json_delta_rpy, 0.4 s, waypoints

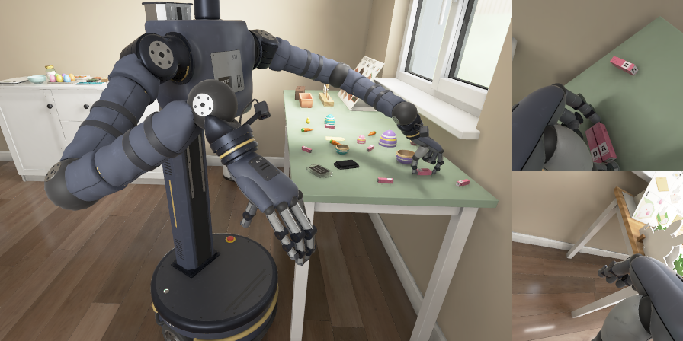R 509 -353 168, 0 0 -100, 100 0 0, 96, tips 15 -12 123, 21 106 124, 4 106 125, -13 107 122, -28 104 102. L 632 403 15, 0 0 -100, -80 -60 0, 34, tips 15 -13 125, 15 -79 125, 6 -45 63, -10 -43 56, -22 -41 51. Base. Camera 715 -688 472, -53 73 -44, 81 59 0

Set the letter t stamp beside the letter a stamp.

{"left": {"position": {"x": -0.7, "y": 0.6, "z": 1.7}, "grip": 0.45, "thumb": {"thumb_x": 0.0, "thumb_y": 5.9, "thumb_z": 0.0}, "index": {"index_x": 0.0, "index_y": -7.0, "index_z": 0.0}, "middle": {"middle_x": 0.0, "middle_y": 1.6, "middle_z": 10.4}, "ring": {"ring_x": 0.0, "ring_y": 1.8, "ring_z": 7.4}, "little": {"little_x": 0.8, "little_y": 2.9, "little_z": 5.7}}}
